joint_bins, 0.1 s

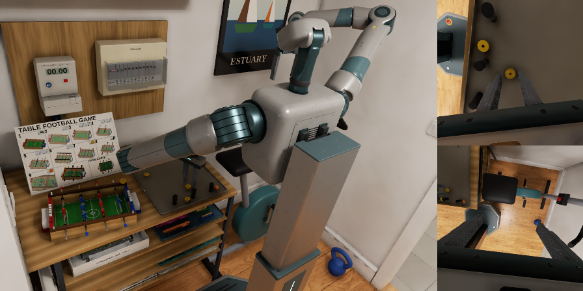R joints -15 130 22 117 127 -75 35, 462 -388 1376, 0 0 -100, 0 -100 0, 128. L joints 49 29 -84 109 51 -88 12, 458 92 883, 0 0 -100, 92 39 0, 39. Torso joints 917. Base. Camera -569 806 1903, 65 -54 -53, -57 -81 14

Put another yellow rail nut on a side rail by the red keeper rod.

128 128 128 128 128 128 128 255 127 129 127 126 127 131 126 79 128 128 128 128
